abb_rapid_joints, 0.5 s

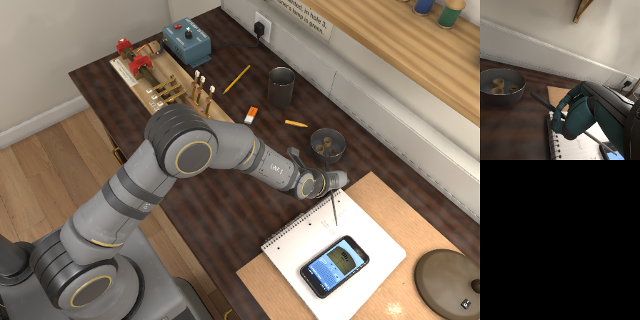R joints -5 51 -15 96 -21 -14 63, 632 -54 60, 30 27 -92, 83 -55 11, 0, tips 15 30 91, 16 45 92, 6 37 53. Torso joints 551. Base. Camera 157 -303 884, 33 45 -83, 80 -60 0
MoveAbsJ [-4.7,50.8,-15.2,95.6,-20.6,-14.5,62.6], vmax, fine, tool0;
g_MoveTo 0.0;
Set_thumb [14.9,30.0,90.7];
Set_index [15.7,44.5,92.2];
Set_middle [5.7,37.4,52.5];
Set_torso [550.9];
Set_base [0.0,0.0,0.0];

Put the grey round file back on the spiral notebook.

MoveAbsJ [11.2,63.4,-0.5,71.8,-32.6,2.9,59.1], vmax, fine, tool0;
Set_thumb [16.9,44.9,81.8];
Set_index [19.7,29.5,80.9];
